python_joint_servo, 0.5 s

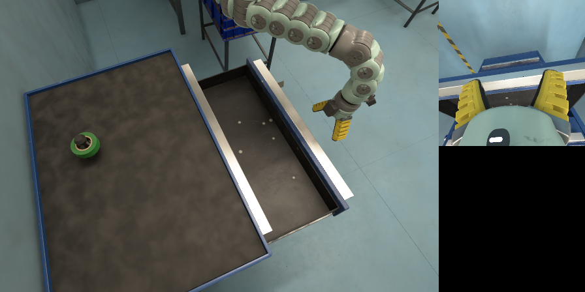R joints -82 30 -23 -2 -10 -30 130, 83 420 119, 21 -2 -98, 2 100 -1, 79. Torso joints 598. Camera 549 691 820, -17 -42 -89, -92 40 -2
arm.servo_j([-1.433, 0.518, -0.408, -0.028, -0.168, -0.532, 2.275])
arm.gripper.move(0.079)
torso.move(0.598)

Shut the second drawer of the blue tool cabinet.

arm.servo_j([-1.553, 0.472, -0.323, -0.026, -0.259, -0.491, 2.259])
torso.move(0.597)
